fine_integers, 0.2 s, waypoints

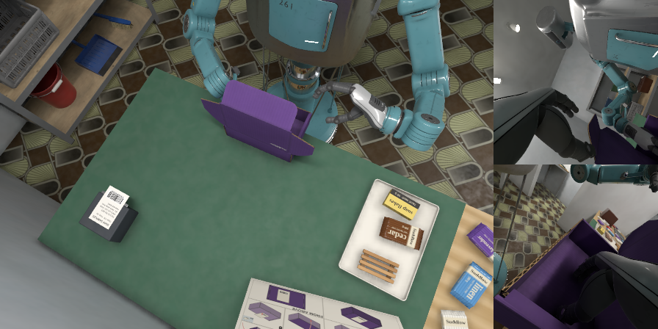R 390 -35 869, 0 0 -100, 10 100 0, 61, tips 16 10 124, 21 86 125, 4 86 125. L 394 170 1138, 25 -81 -53, 32 59 -74, 65, tips 15 -7 125, 21 -87 126, 4 -87 126. Base. Camera 790 201 1847, -25 -20 -95, -41 91 -8
38991,-3467,86904,1524,31329,-35,6102,1598,979,12438,2076,8603,12503,447,8559,12468,39351,16966,113847,2385,24520,-12496,6506,1460,-680,12482,2085,-8679,12570,407,-8692,12584,0,0,0

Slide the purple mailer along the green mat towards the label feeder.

39253,-3070,87505,1510,31015,5,6265,1520,809,12461,2072,8550,12515,427,8548,12562,41307,19121,113461,664,25029,-11629,6896,1463,-483,12478,2080,-8864,12565,410,-8925,12600,17,-10,0
